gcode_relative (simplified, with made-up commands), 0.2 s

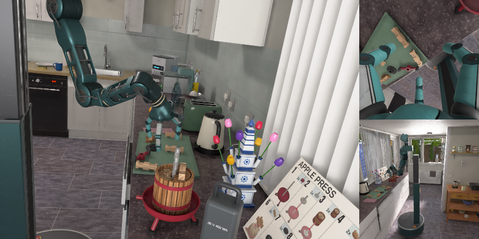R 444 -265 1039, 13 11 -99, -98 -10 -14, 107, tips 0 -61 153, 54 31 152, -54 31 152. Base. Camera 167 -1250 1452, 31 90 -30, 95 -29 12

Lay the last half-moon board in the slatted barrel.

G91 G1 X6.8 Y45.3 Z-10.7 A1.5 B2.9 C4.2 S106.9
